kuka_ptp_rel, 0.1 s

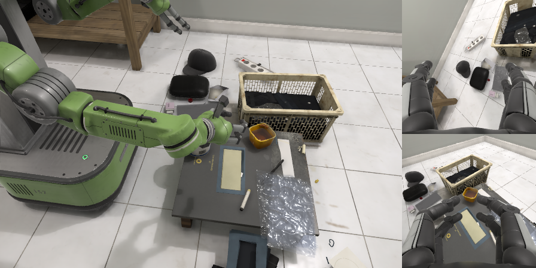R joints 8 -2 39 54 81 -83 39, 618 -73 425, 45 73 -51, 84 -54 -3, 28, tips 18 -22 146, 18 22 147, -18 22 147, -18 -22 147. L joints -12 -52 56 115 -14 -111 137, 385 331 570, 43 69 -58, 39 -72 -57, 126, tips 18 74 147, 18 -74 147, -18 -74 147, -18 74 147. Torso joints 285. Camera 594 -621 961, -8 68 -73, 99 14 1

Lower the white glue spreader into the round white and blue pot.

R: PTP_REL {A1 1.94, A2 1.89, A3 -1.20, A4 -1.36, A5 0.71, A6 1.22, A7 -1.42}
R: GRIP(28.1)
